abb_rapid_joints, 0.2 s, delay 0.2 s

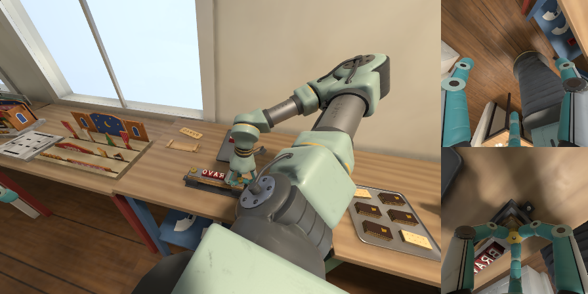R joints 43 115 -71 141 -117 71 73, 182 -464 58, 0 0 -100, -47 88 0, 20, tips 0 -19 131, 17 6 132, -14 11 131. L joints 119 16 -90 90 -104 121 -56, 451 29 318, 0 0 -100, 0 -100 0, 142, tips 0 82 147, 71 -41 147, -71 -41 147. Torso joints 349. Base. Head -62 39. Camera 64 -78 554, 36 -68 -64, -89 -47 0
T_ROB_R: MoveAbsJ [43.3,115.4,-70.6,141.0,-117.2,71.3,73.1], vmax, fine, tool0;
T_ROB_R: g_MoveTo 20.2;
T_ROB_R: Set_thumb [0.0,-18.8,131.3];
T_ROB_R: Set_index [16.9,6.0,131.6];
T_ROB_R: Set_middle [-13.7,11.0,131.2];
T_ROB_L: MoveAbsJ [118.6,16.2,-89.8,90.2,-103.8,120.9,-55.5], vmax, fine, tool0;
T_ROB_L: g_MoveTo 142.1;
T_ROB_L: Set_thumb [0.0,82.0,146.6];
T_ROB_L: Set_index [71.1,-41.1,146.5];
T_ROB_L: Set_middle [-71.1,-41.0,146.5];
Set_torso [348.6];
Set_base [0.0,0.0,0.0];
Set_head [-62.3,39.3];

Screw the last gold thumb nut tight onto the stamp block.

T_ROB_R: MoveAbsJ [44.1,115.3,-70.9,140.8,-116.9,72.0,78.3], vmax, fine, tool0;
T_ROB_R: g_MoveTo 5.1;
T_ROB_R: Set_thumb [0.0,-7.3,123.6];
T_ROB_R: Set_index [-6.5,3.4,116.1];
T_ROB_R: Set_middle [-0.7,-6.9,117.2];
Set_base [0.0,0.1,0.0];
